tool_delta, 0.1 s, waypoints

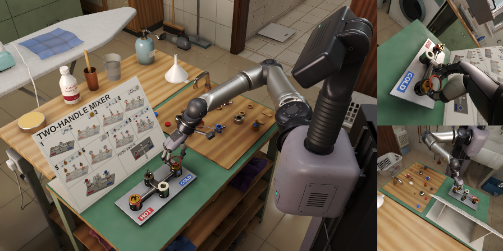R -53 911 836, 0 100 0, -85 0 -53, 36, tips 13 15 104, 20 63 105, 5 63 105, -8 36 49. Base. Camera 1000, -1 67 74, 100 1 0

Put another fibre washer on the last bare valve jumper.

R500500507500500500486t501506499i499497499m500497499r500500500 B500500500
